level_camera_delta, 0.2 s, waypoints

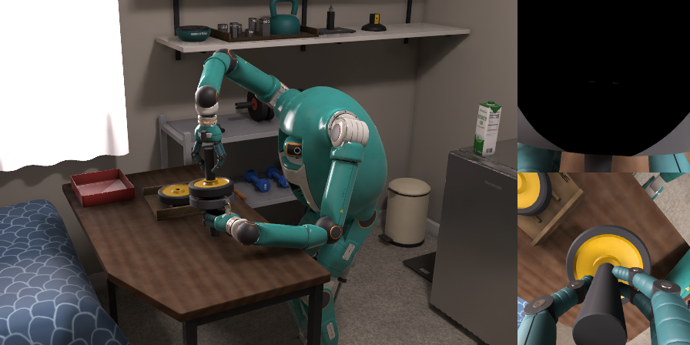R -157 655 1814, 2 100 -1, 96 -2 -29, 22, tips 0 -19 144, 12 19 145, -12 20 146. L -152 821 1812, -54 9 84, 84 -1 54, 6, tips 0 11 141, 12 -12 144, -12 -12 144. Base. Camera 893, 0 35 94, 100 -1 0

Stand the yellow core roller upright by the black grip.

R500505501500481500485t500519492i500483493m500478491 L500500497500500500494t500486493i500512495m500512496 B500500500
